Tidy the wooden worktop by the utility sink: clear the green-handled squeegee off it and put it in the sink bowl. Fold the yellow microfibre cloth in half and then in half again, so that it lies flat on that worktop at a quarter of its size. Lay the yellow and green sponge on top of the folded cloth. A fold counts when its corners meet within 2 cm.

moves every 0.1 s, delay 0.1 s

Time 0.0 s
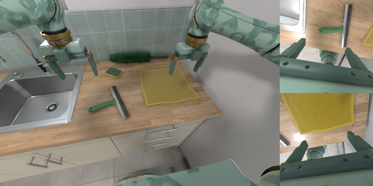C549 R547577345500600500598500520110e605536303 L440568326500600499598500520110e391523274

hold
R500502500 L500502500
R500508500e501501500 L500508500e500499499
R500515500e502504501 L500515500e499502500
R500522500e503511502 L500521500e498509501
R500527500499500500500e503518503 L500527500e497515502
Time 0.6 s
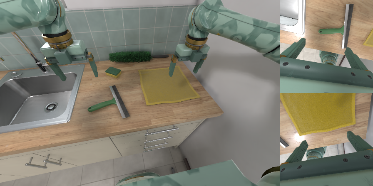C549 R547578345501600500598499520110e605534302 L440569325500600499598501520110e391520273

R499527500e503521503 L500528500e497517502
R499523499e503519503 L500524500499500500500e498517503
R500522499e503520503 L500522500e497518504
R500521500e503519503 L500521499e497517503
R500521500e503519503 L500521499e496517503
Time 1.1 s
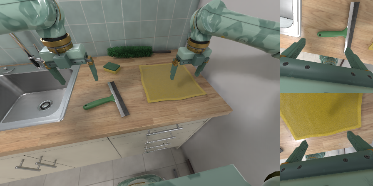C549 R548579340501600499598500520110e608531299 L441571321500600498598501520110e390516270

R500519499e503518503 L500519499e496516503
R500519499e503519503 L500519499e496516503
R500518499e503518503 L500518499e497515502
R500519499e503518503 L500519500e496515503
R500517499e503516503 L500517499e497513502
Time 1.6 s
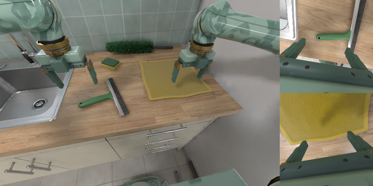C549 R549579335501600499598500520110e610530296 L442570316500600498598501520110e389514267

R500513499e503515503 L500512499501500500500e497511501
R500507498501500500500 L500506498e498504499
R500501499
hold
hold
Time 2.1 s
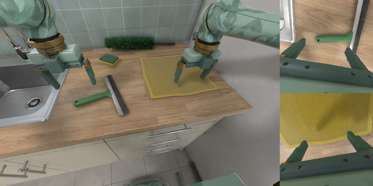C549 R550576332500600500598499520110e612529293 L442567312500600499598500520110e389510264

hold
hold
R500500499 L501501499501504500500
L502501499502509499495
L503502500503513499500
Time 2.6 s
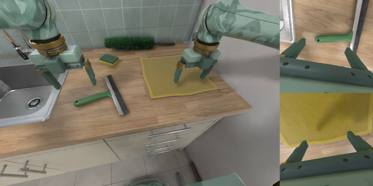C549 R549576332501600500598499520110e612529294 L442567312500600499598500518110e389511264

L503503501503516498496
L503504500503517498500
L503504500504518498497
L503503500504518498500
L503503500504518498496
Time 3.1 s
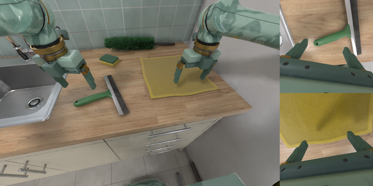C549 R549576332501600500598499520110e612529293 L444569312504600505599497486098e386516264

L504503500504518499500
L504503500504518499497
L503504500503518498500
L503504500503518498496
L504503500504517498500
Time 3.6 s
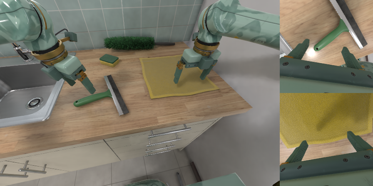C549 R549576332501600500598499520110e612529294 L446571313510599509589495455087e384522263

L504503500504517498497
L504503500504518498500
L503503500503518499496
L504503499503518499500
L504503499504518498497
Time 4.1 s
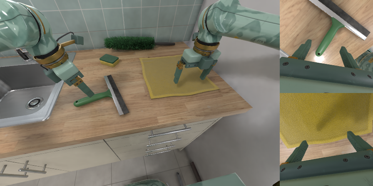C549 R549576332501600500598499520110e612529293 L448573313516598511572497431080e382528263

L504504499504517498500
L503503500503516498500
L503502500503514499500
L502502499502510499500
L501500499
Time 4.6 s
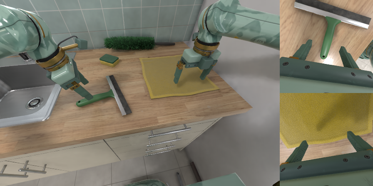C549 R549576332501600500598499520110e612529293 L450575313522597512547500412077e381533263

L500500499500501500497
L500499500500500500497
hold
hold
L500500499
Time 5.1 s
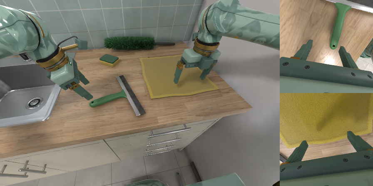C549 R549576332501600500598499520110e612529294 L450575313523597511544500410074e381534263

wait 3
L513502499
L526504500500500500496
L538506500
L541509500501500500495
L529516500
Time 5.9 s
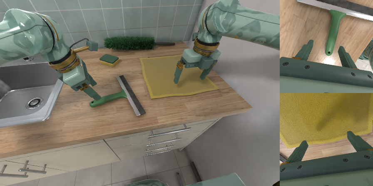C549 R549576332501600500598499520110e612529294 L459576313523597511545500410070e386534268

L514522499500500499495
L503523500
L500521500
L500513500
hold
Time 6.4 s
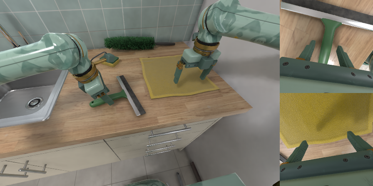C549 R549576332501600500598499520110e612529293 L467586314523597511545500410060e391539273

hold
L500499499500500500460
L500499499500500500460
L500499499500500500460
L500500499501500500471
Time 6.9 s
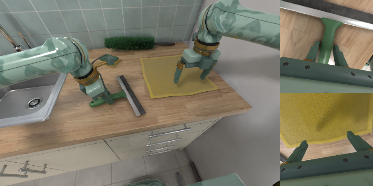C549 R549576332501600500598499520110e612529293 L467588313524596511545500410039e391540273

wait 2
L500500500
hold
L500500500500500500500
L500497500
L499487500
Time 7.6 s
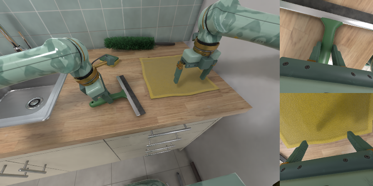C549 R549576332501600500598499520110e612529294 L467588313523596512544500410029e390540272

L498474500500499500500
L489466501500496500500
L479466503500492500500
L468476505500487500500
L461488507500484500500
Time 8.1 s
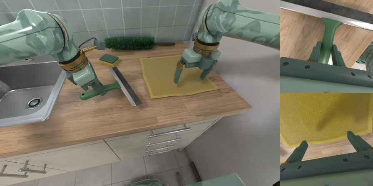C549 R549576332501600500598500520110e612529293 L461575315522597514552500414029e388532270

L457496508500481500500
L454498509500481500500
L453499509500481500500
L453499509500481500500
L453499508500481500500
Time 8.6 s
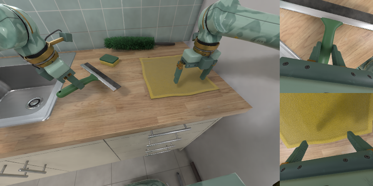C549 R549576332500600500598500520110e612529293 L440573318517597519575500433029e378530259

L453499508500481500500
L453499509501481500500
L453499509501481500500
L453499508500481500500
L453499508500481500500
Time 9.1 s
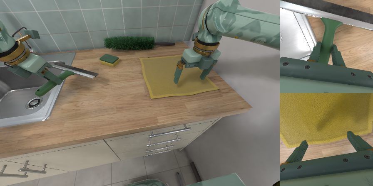C549 R549576332500600500598500520110e612529293 L413573323509597525594500466029e372531249

L453499508500480500500
L453499508501481501500
L453498508501481501500
L453498508501481500500
L453499508500481500500
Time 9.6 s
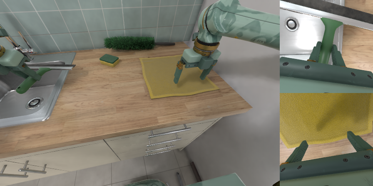C549 R549576332501600500598499520110e612529293 L388573327500597526600500501029e369532244

L453499507500481500500
L454500507501481500500
L457503507501481501500
L462511507500483501500
L469521506500486501500
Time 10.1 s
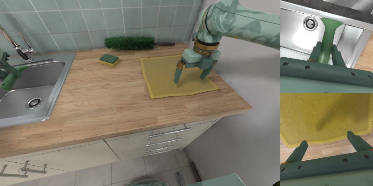C549 R549576332501600500598499520110e612529294 L364574331491597524594500534029e370532245

L479536504501491500500
L489547502
L496554501
L500556501
L502557501
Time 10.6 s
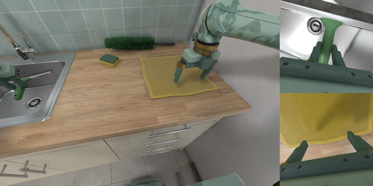C549 R550576332501600500598499520110e612529294 L356593332489597523589500545029e371540247

L502556500e504519505
L502553500
L502547500
L502537500
L502526500
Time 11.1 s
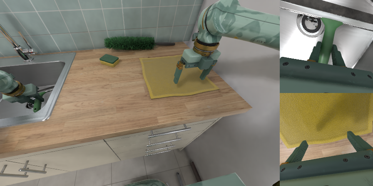C549 R549576332501600500598499520110e612529294 L355623332489597523589500545029e373551250

L502519500
L501515500
L501509500
L501503499
hold
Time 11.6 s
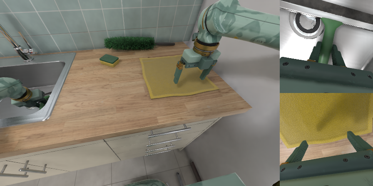C549 R549576332500600500598500520110e612529294 L356631333488596524590500544029e375555252

hold
L501503499500500500531
hold
hold
hold
L500492499
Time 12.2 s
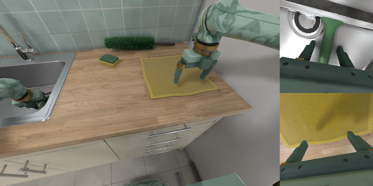C549 R549576332501600500598499520110e612529293 L356632332488596524590500545060e375556252

L500481499
L500466499
L500453500
L500445499
L501443499e494475495
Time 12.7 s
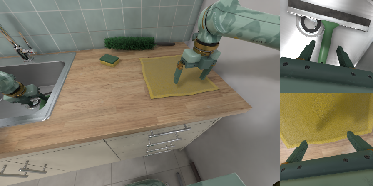C549 R549576332501600500598499520110e612529294 L356622332488596524590500544060e373550249

L500443499499500500497e496475497
L500443499e498477499
L503445499e500479499
L509445499e501478500
L519452498500504499500
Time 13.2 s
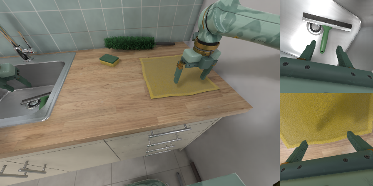C549 R549576331501600500598499520110e612529293 L356593332488596524590500544057e370538247

L528465497501510499500
R502499500499498499497 L538477497503515499500
R504499499498494498500 L546488495503517498500
R508500498497490496496 L552494495503518498500
R511501498496487494500 L555498496503519498500
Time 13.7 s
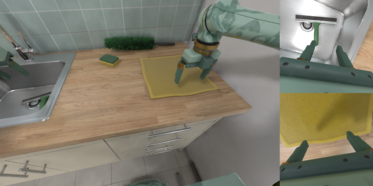C549 R550576332501600499598499522107e611529294 L369574331493596528595498530057e369533244

R512501498495485493495 L557500495503519498497
R513501498495484493500 L558500494503519498500
R513501498495483493495 L558500494503519498500
R514501498495483492500 L558500495503519497500
R513501499495484492495 L558500495503519497500e506499512
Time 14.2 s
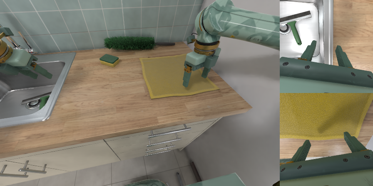C549 R557577331515599492587491549093e610528295 L401573329507594534600495494054e370534245

R513501499495484492500 L558500494503519498500
R513501499495484493495 L558500493503520498500
R513500499496484493500e497493501 L557500493503519498500
R513500499495484493495e499490499 L557499494503519498500
R513500498495484493500e497490500 L557499494503519498500
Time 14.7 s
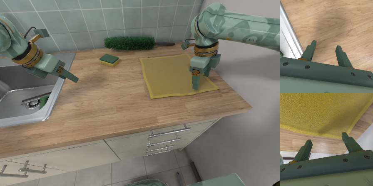C549 R563577330531595491567486573083e609527296 L431573327522592534591493460054e374534253

R513501499495483492495e499491499 L557499493503519498500
R513501499495483492500e499492499 L556499493504519498500
R512500499495484493495e499492499 L556500493504519498497
R512500500495484493500e500492498 L556499493503519498500
R513500500495484493496e499493499 L556499492503518498500
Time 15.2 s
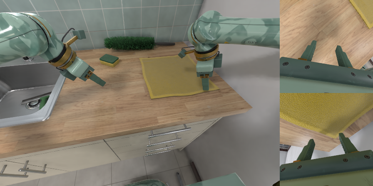C549 R570578330545589494540486591068e608522295 L460573324535589529572494431051e383536266

R513500500495484492500e500494498 L556498493503518497500
R512501499495484492495e502497498 L556500492503519498500
R511501500495483493500e501497498 L554500493504519498500
R511500501495483493495 L553502493504518498500
R510500500496484493500 L551505493503517498500
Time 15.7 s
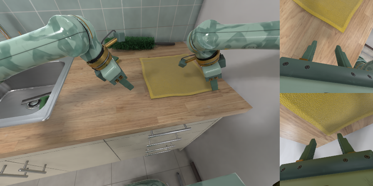C549 R576578330557582500513491599059e608519294 L487573321545587521548496412051e400538279

R510501500496485493496 L547511493503517498500
R509503501496486493500e503503499 L540518494503516498500
R507509500497490495500e502503500 L529524496503511498500
R506518499498495498500 L516527498502505499500
R504522499 L506525499
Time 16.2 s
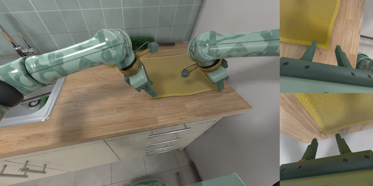C549 R582580331566575511484499599050e609521294 L512580318553584510518500402051e416546287

R502519499 L501520500500500500500
R500512499 L499513499
hold
hold
L500503501
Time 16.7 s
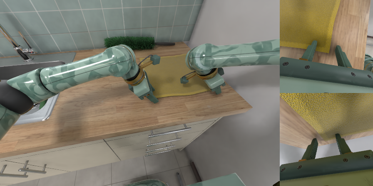C549 R583587332566574513483499598050e610525295 L514588318554584510517501401051e418552287

hold
R500505501498500501486 L499503502499500500485
R500504504 L499504506
R499504506498500501477 L499504508499500501482
R499504508 L498504509
R500504508498500501490 L498504509499499501490
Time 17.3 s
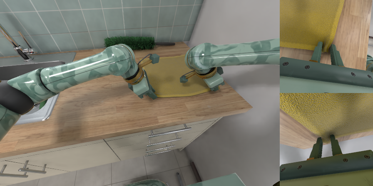C549 R583587333566574513482499598021e609525295 L513588320554583510517501401022e418552287

R500504509499500501490 L498504510499499500490
R500504507499500500494 L499504508499500501494
R500504504499500500494 L499504505499500501494
hold
hold
